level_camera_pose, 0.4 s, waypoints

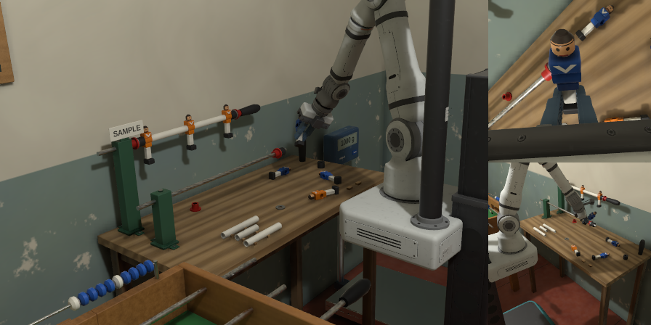R 170 488 1808, -50 80 32, 86 41 31, 17. Base. Camera 692, -2 30 95, 100 5 0
R543622702450580532586541531017 B500500500

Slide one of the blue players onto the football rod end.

R542638714458585534576512564011
